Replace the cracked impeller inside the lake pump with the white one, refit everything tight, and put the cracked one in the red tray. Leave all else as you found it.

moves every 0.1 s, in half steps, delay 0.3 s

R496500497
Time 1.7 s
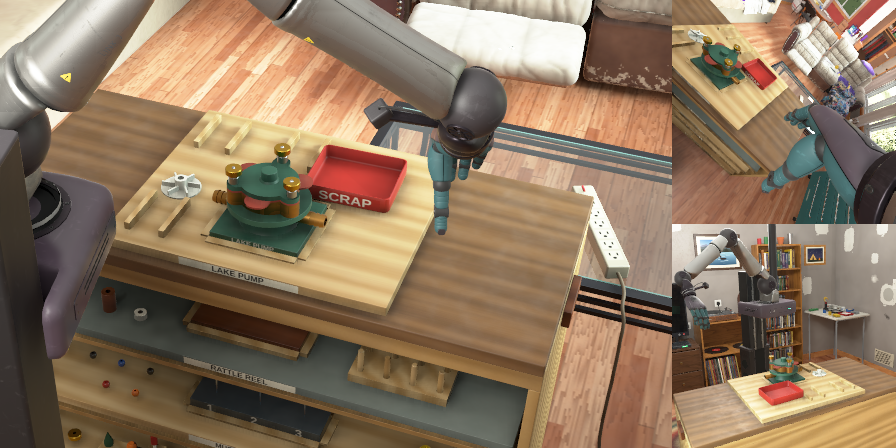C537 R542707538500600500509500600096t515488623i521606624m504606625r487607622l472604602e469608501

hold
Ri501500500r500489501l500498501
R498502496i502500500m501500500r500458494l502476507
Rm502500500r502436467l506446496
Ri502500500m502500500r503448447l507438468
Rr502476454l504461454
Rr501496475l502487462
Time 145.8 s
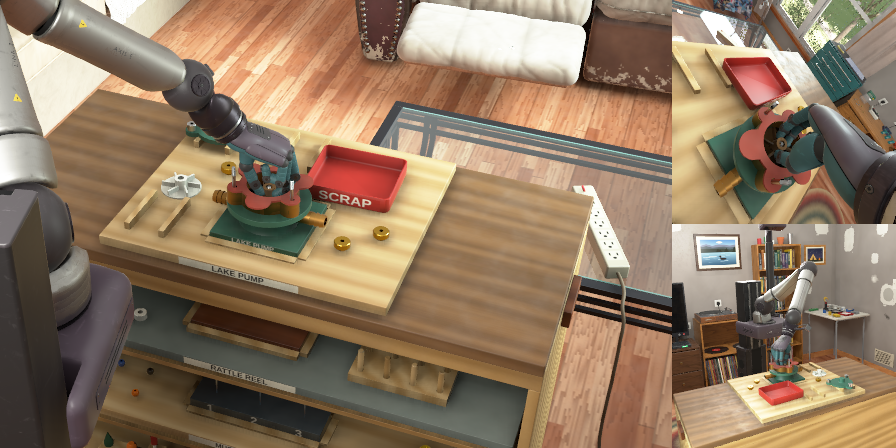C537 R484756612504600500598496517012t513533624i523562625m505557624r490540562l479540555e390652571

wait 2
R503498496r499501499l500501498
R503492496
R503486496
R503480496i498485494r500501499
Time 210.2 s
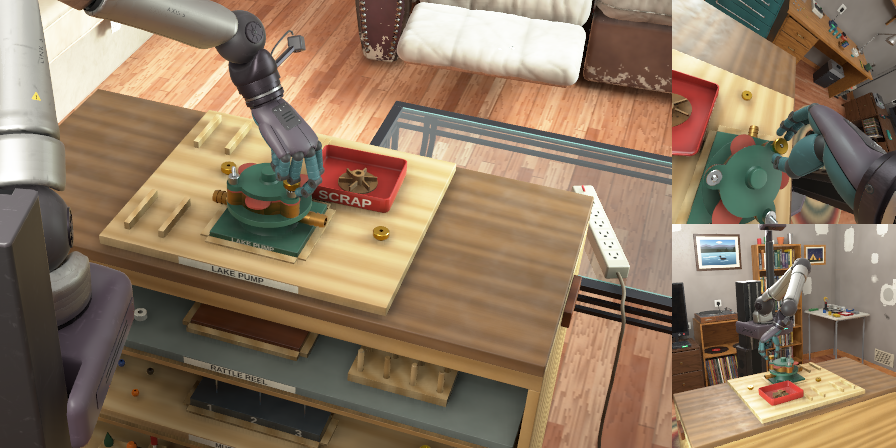C537 R493745602492600505584510446029t515525624i524569626m507569625r490541566l478539560e405647572

R500498500504386498500
R500498500504400498500e617464426
R499496498502410499500
R501496497502416499500e616492433
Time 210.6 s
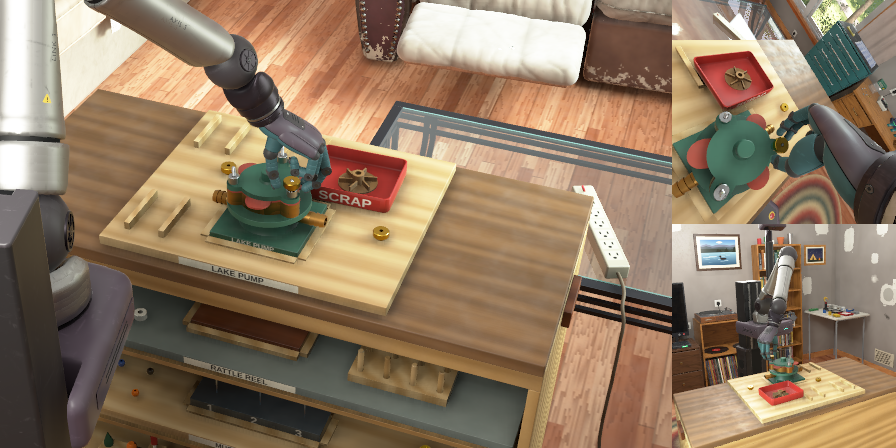C537 R493746602490599497597511523030t514524625i524569626m507569625r490541566l478539560e415632556

R503496496503418501500e619502434
R503496496503418501500
R503496496503416501500e613522444
R501498497503414501500
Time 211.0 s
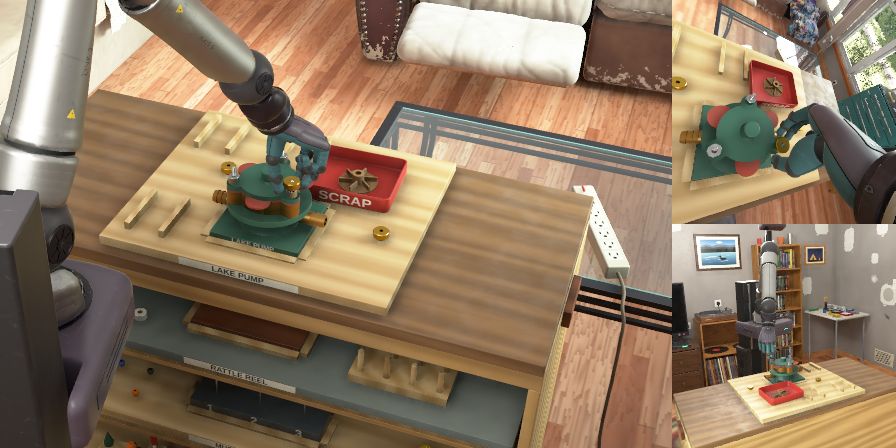C537 R492746602493599492573510568030t514524625i524569626m507569625r490541566l478539560e433625540

R501498497504400503500
R499498498504382503500e624562457
R501498497504362503500
R500498496504350503500
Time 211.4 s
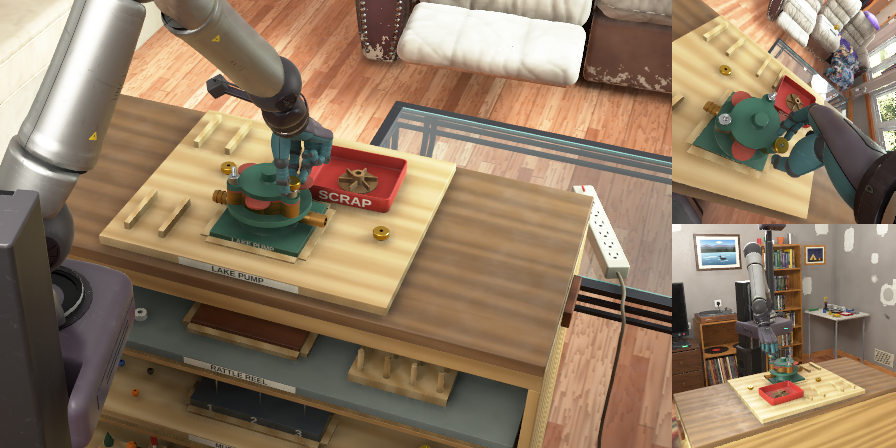C537 R493745602497599490534511594030t514524625i524569626m507569625r490541566l478539560e451626527

R499498494504346503500
R498500492501344502500
R498500492501344502500
R498500492500344500500
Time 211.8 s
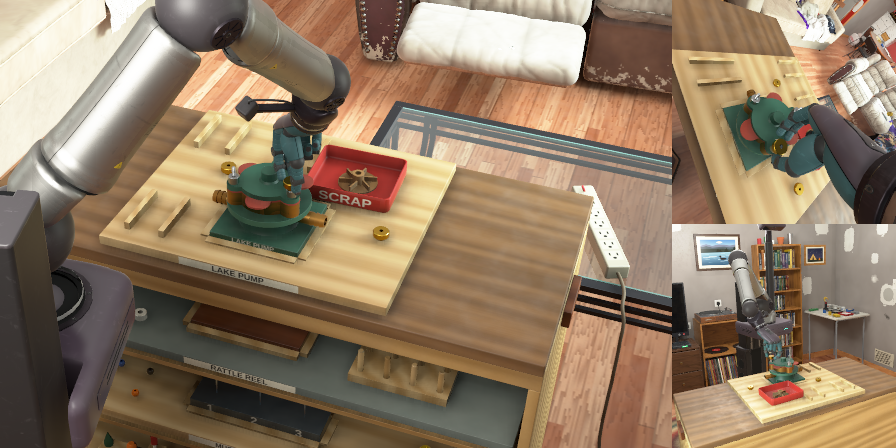C537 R493745602504599491459510591030t514524625i524569626m507569625r490541566l478539560e469635518

R498502492498344501500
R498502492498344501500t501503500i500497500
R499502494498342501500t501506500i500494500m500496501
R499500494497344499500t500506500
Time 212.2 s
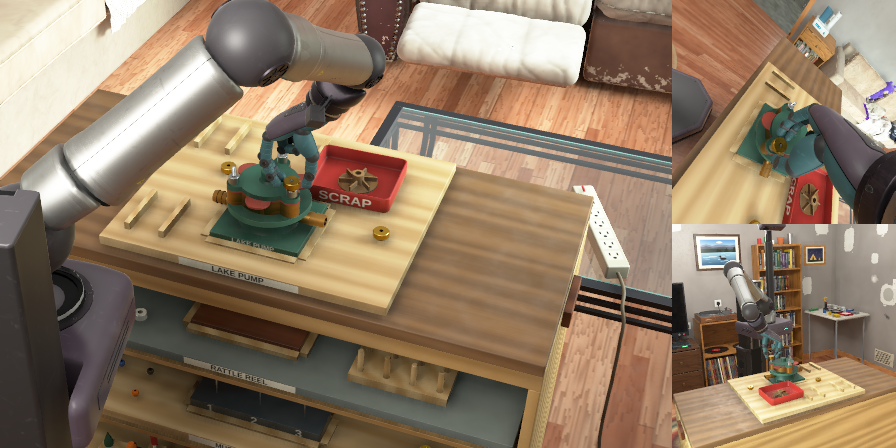C537 R493745602509600498404510526030t514524625i524569626m507569625r490541566l478539560e481648523

R499498494497374499500i499498500m500495500
R498498496497422499500t500502499i499497499m500499499
R498500496497494499500t500509497i499494498m500497498r500500499l501500499
R496500497499566498500t500515495i499492497m500494497r500500497l501500497
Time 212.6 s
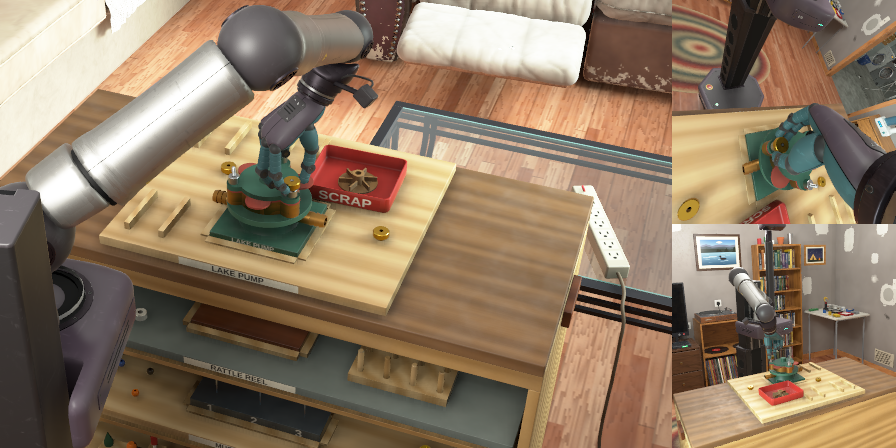C537 R493745602508600506419510443022t515529625i524565626m506567626r490541566l478539560e483656535

R496500497500618500500t500517494i499491497m499493497
R496498500500644500500m499492497r500500497
R496498502501652502500t502516495r500500497l501500498
R496498502500654500500l501500498
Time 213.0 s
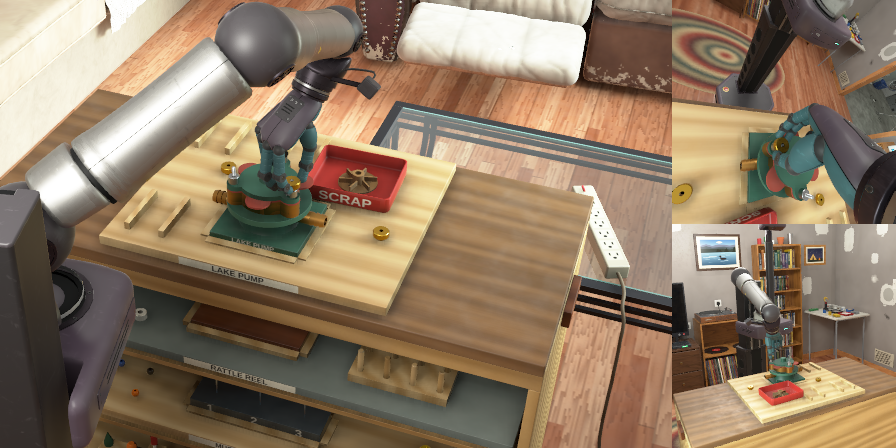C537 R493745602508600505419510442019t515530624i524563625m507566625r490541564l479539558e482657538

R499498503502656499500r500500497l500500498
R499498503502656499500l500500498
R501498502503656501500m500493498r500501497l500500498
R501498502503656501500
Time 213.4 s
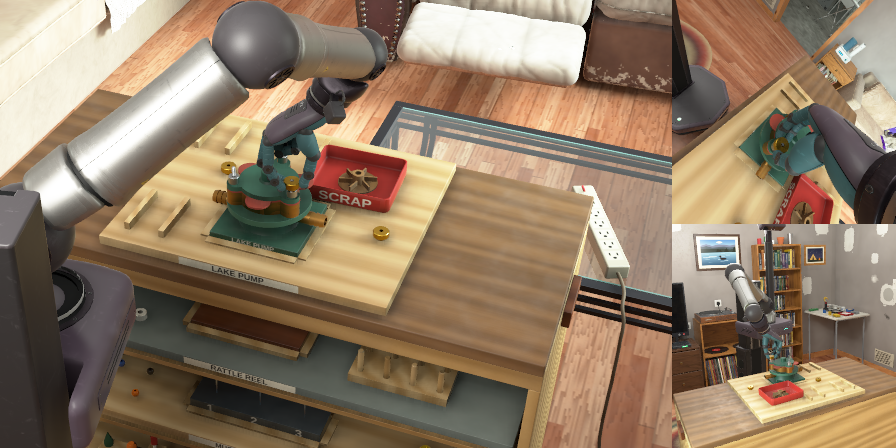C537 R493745601509600497403510522019t515530624i524563625m506565625r490540561l479539555e483651527

R501500502502656499500m500494498r500501498l500501498
R502500499501654497500
R504500498501640497500
R503500496501620497500t500517495m500495498r500501499l500501499
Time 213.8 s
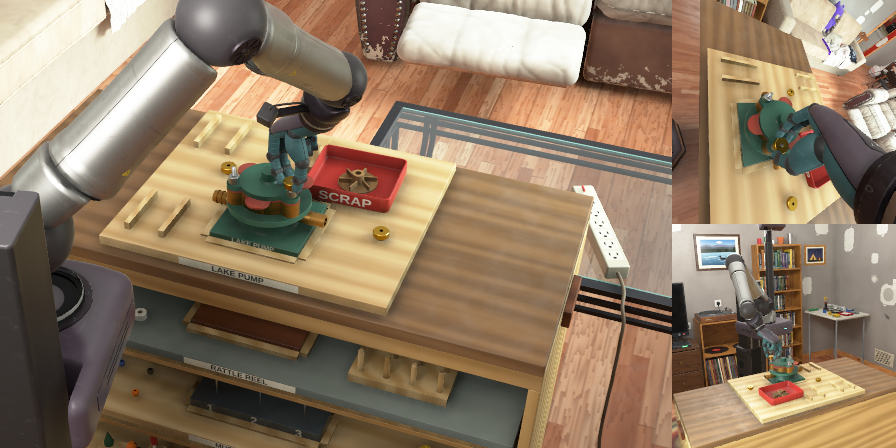C537 R493745602503600491456510589019t516530624i524562625m506564625r490541558l479540553e474639518

R503500496501602497500
R503500496501590497500e396484605
R503500496501584497500r499501499
R504500496501580497500e390508615
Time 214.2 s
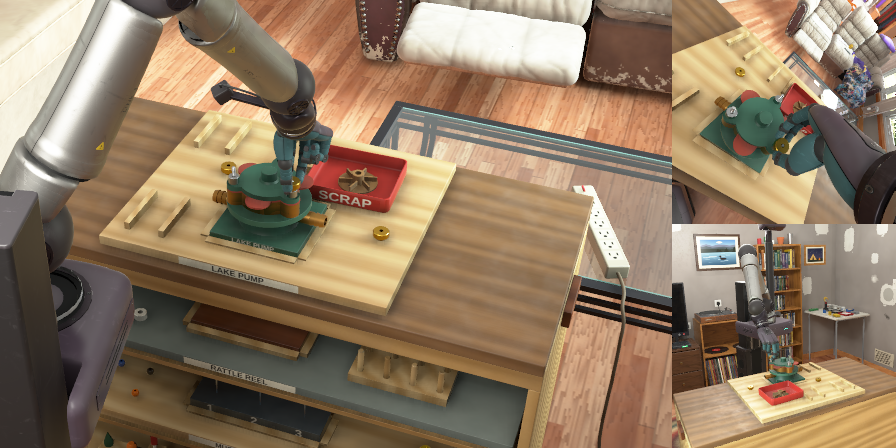C537 R492746602496599490531510595019t515530624i524562625m506564625r490542557l478541552e457628523

R504500496499580498500e384520618
R504500494499582498500
R504500494499590498500e378548623
R504500494499600498500
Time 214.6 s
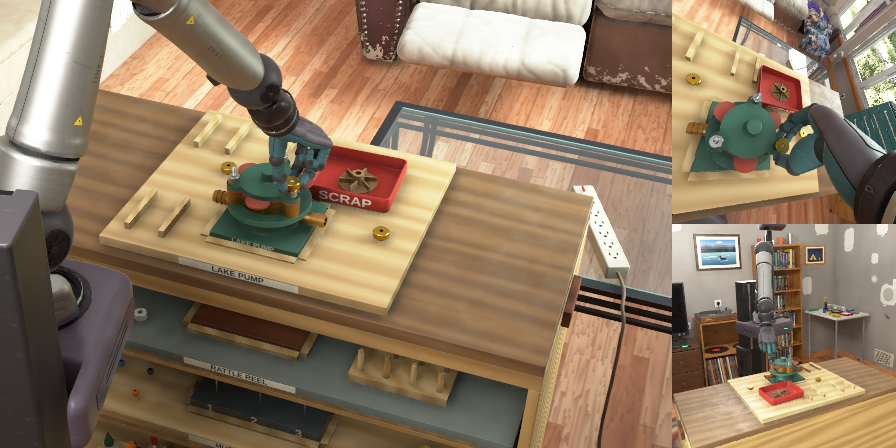C537 R492745602492600494571510570019t514530624i524562625m506565625r490543556l478541551e440625536

R504500494499612498500
R503500492497630499500
R503500492497644499500
R500500491497652499500
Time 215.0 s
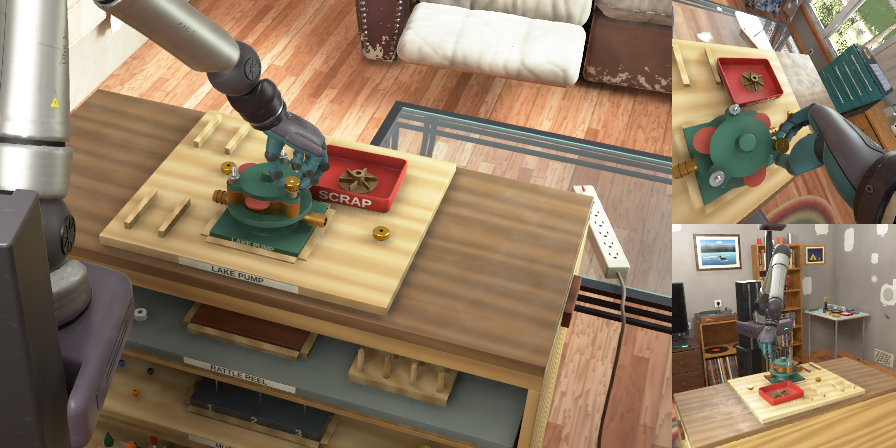C537 R493745602490599498596510526019t514530624i524562625m507565625r490543556l478541551e421629550

R500500491497654499500
R498500492497656499500t503517495
R498502492498656501500
R496502493498656501500
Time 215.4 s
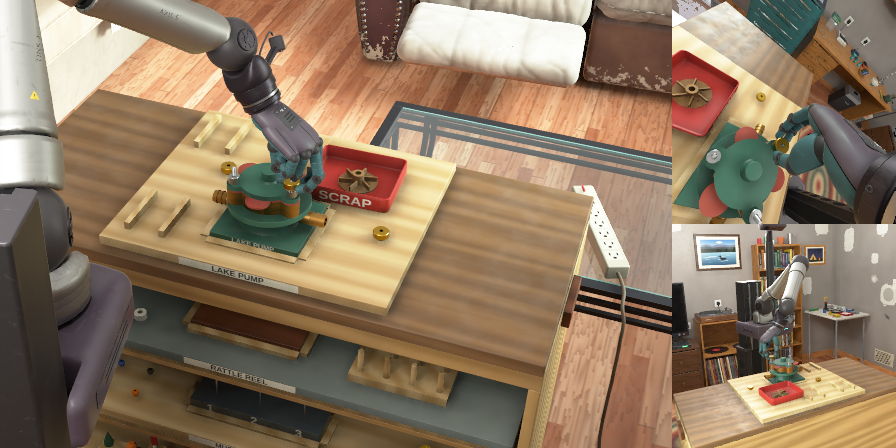C537 R493745602492600506586510450019t514530624i524562625m507565625r490543556l478541551e405643568

R496502493499656503500
R496502493500656504500
R496500493500640504500t501510497i499495499m500496499
R496500496500602504500t500502500i500499500m500499500
